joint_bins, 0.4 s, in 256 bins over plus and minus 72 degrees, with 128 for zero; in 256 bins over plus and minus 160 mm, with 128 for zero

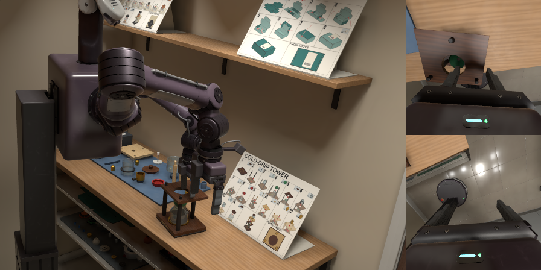R joints 31 129 -30 140 -68 26 125, 269 -397 415, 0 0 -100, 0 -100 0, 110. L joints 77 23 -101 87 -73 -12 156, 468 75 186, 2 0 -100, 4 -100 0, 62. Torso joints 918. Base. Camera -306 -1373 997, 46 82 -33, 88 -46 10

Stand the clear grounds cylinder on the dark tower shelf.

128 128 128 128 128 128 128 255 130 142 128 140 132 120 122 175 128 128 128 128
